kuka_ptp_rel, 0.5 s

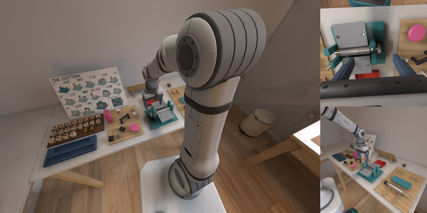R joints -13 9 121 0 50 0, 455 88 156, 0 0 -100, -23 97 0, 88. Torso joints 428. Base. Camera 0 135 657, 65 -13 -75, -19 -98 0

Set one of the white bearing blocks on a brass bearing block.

PTP_REL {A1 -10.16, A2 11.45, A3 -8.19, A4 -0.18, A5 -3.41, A6 10.70}
GRIP(35.4)
